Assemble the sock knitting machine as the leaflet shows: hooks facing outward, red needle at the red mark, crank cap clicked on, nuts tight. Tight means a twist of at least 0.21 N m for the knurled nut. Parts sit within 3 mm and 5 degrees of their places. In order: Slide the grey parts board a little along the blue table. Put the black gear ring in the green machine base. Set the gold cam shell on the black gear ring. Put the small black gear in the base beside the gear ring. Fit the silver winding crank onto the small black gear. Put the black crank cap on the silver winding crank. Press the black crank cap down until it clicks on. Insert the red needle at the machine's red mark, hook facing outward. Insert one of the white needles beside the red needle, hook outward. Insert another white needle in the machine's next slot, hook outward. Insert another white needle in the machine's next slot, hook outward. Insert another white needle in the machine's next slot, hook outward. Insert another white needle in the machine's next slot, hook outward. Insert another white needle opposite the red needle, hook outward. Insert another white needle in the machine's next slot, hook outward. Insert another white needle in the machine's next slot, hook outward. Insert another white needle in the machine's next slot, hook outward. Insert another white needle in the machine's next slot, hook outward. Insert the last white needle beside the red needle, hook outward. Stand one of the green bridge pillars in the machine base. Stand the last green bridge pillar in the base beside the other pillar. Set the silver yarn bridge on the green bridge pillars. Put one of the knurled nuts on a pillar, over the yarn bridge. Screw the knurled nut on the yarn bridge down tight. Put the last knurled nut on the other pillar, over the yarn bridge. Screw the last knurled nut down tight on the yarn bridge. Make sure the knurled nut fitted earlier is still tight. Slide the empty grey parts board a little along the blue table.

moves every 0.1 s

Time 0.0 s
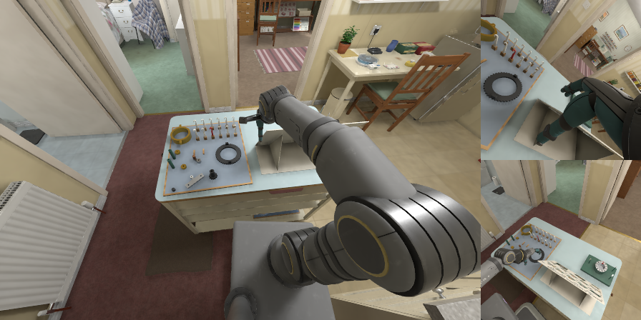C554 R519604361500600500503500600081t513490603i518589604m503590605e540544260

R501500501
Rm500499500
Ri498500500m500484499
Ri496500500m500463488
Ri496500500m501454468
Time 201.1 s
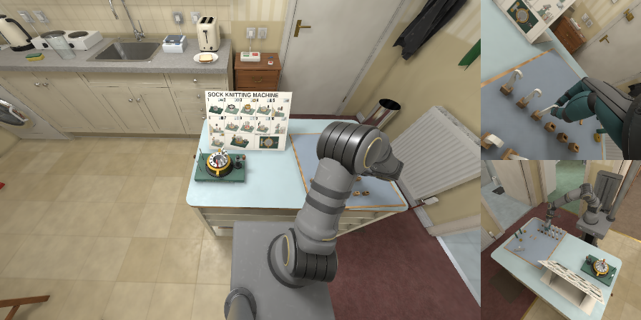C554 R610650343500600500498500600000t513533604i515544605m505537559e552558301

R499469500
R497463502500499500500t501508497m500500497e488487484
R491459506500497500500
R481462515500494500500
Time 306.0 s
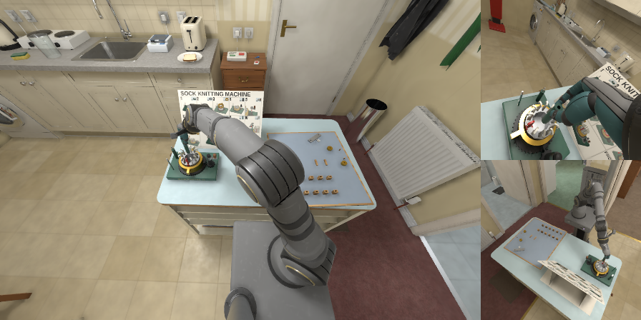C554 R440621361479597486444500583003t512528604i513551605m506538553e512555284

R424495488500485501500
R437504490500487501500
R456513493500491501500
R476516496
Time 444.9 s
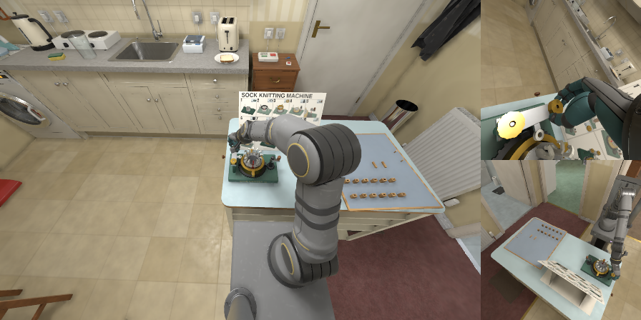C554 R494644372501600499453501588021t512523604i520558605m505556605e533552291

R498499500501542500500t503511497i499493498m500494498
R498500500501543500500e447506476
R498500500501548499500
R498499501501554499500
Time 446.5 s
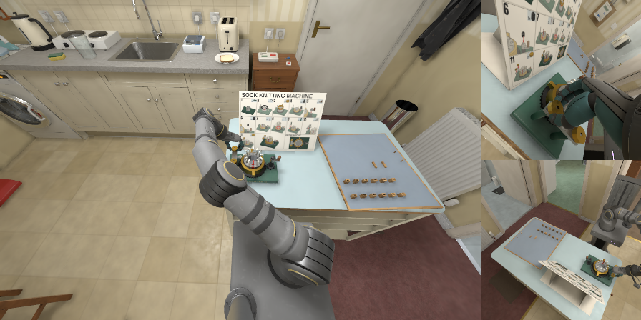C554 R494643372500600500600500504021t511523604i520557605m505556605e491582294

hold
hold
R500499502500492500500t503506499i500497500m500497499
R500499502500481500500t501500500i500499500m500499500
R500499502500462500500t500499500i500501500m500501500
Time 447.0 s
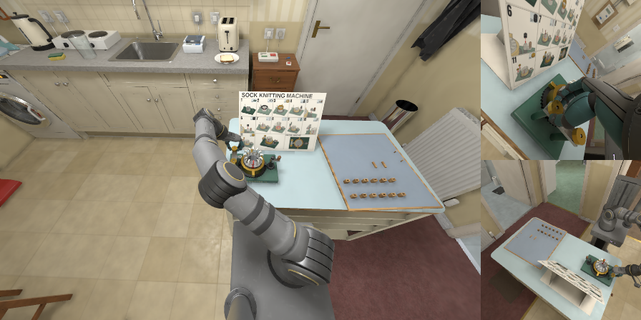C554 R494643372500600500599500510023t511522604i520557605m505556606e491581293

R500499501500445500500t500499500i500502500m500502500
R500499500500433499500t500499500i500503500m500502500
R501499498500428499500t500499500m500502500
R501500498500426499500t500499500i500500499
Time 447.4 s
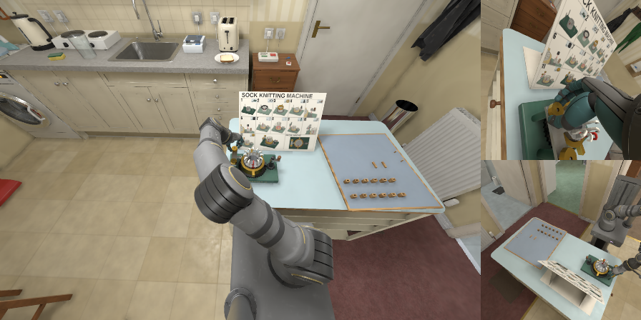C554 R494643372500600500572500569028t511519604i520560605m505559606e495567281

R501501498500427500500i500499500
R500501499500435500500t500500499
R500499499501444500500i500501500m500502499
R500498500501452501500t501499500i500501500
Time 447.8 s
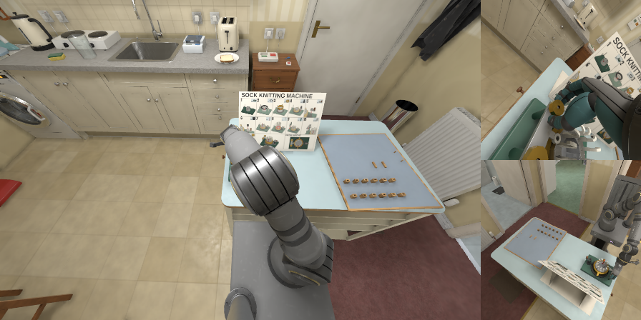C554 R494644371500600499506501600028t511519604i520559605m505560606e512554282

R501497501501456501500m500501500e557487522
R501496502501458501500i500501500
R501496502501459500500e549499522
R501496502501458501500e546504522
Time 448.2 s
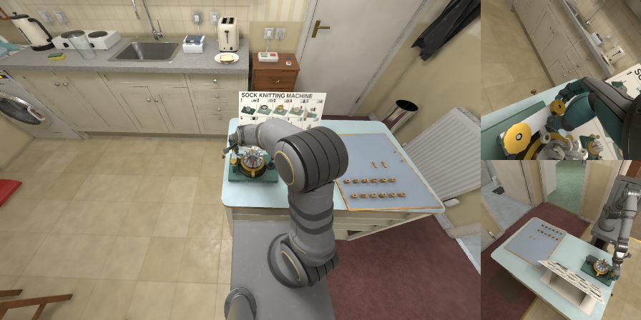C554 R494644371501600499459501591031t512517604i520561605m505561605e529551289

R500496502500450501500e546511527
R499497502500440502500e545519535
R499496503500431503500
R500496502500427503500
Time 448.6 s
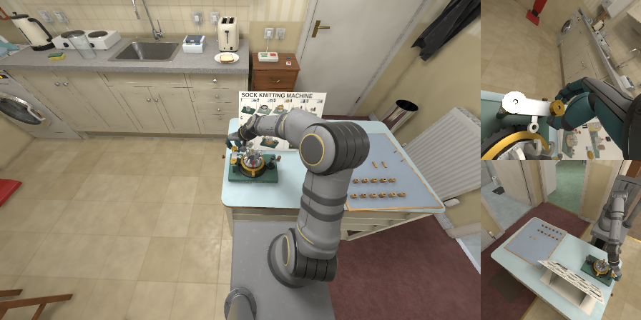C554 R494644371502600500414502551031t512517604i520561605m505561605e543556299

R501497502499426503500
R502498502499426502500
R502499501499426501500
R503500501499428500500
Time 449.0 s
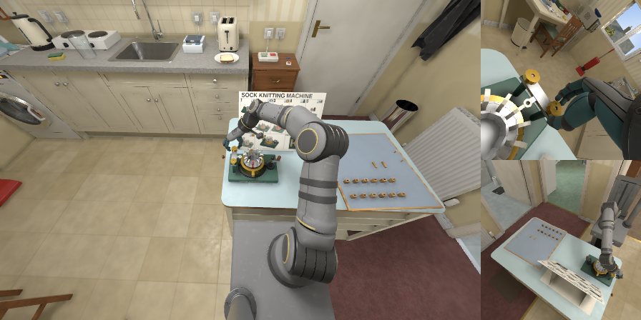C554 R493643372500600501404500471031t512517604i520561605m505561605e546570314

R503501500499447500500
R503501500499469500500
R503500499499488500500
hold
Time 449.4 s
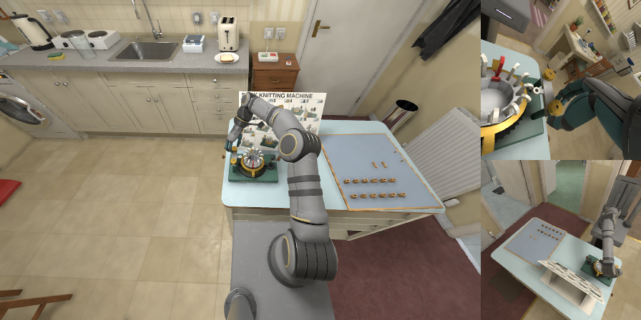C554 R494643372500600500428500431031t512517604i520561605m505561605e540582321

hold
hold
R500500500500502500500t500504501i500496501m500495500
R500499500500504500500
R501499500500506500500t500504500i500496500m500494500
